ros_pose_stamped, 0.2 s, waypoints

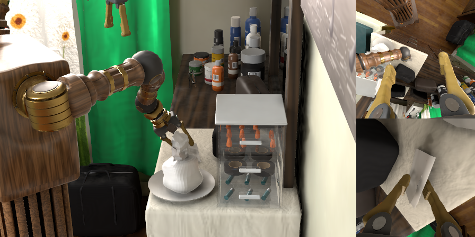R 569 -20 286, 53 -26 -81, -73 35 -59, 26. L 418 116 692, 0 0 -100, 0 100 0, 100. Camera -400 -1506 1223, 49 76 -43, 84 -55 -3
right_pose: {position: {x: 0.5692, y: -0.0198, z: 0.2860}, orientation: {x: -0.505, y: 0.806, z: -0.263, w: 0.162}}
right_gripper: {position: 0.0265}
left_pose: {position: {x: 0.4175, y: 0.1161, z: 0.6920}, orientation: {x: -0.001, y: -1.000, z: -0.002, w: 0.000}}
left_gripper: {position: 0.1000}

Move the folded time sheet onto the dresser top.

right_pose: {position: {x: 0.5530, y: -0.0120, z: 0.2845}, orientation: {x: -0.520, y: 0.832, z: -0.165, w: 0.103}}
left_pose: {position: {x: 0.4176, y: 0.1159, z: 0.6920}, orientation: {x: -0.001, y: -1.000, z: -0.002, w: 0.000}}
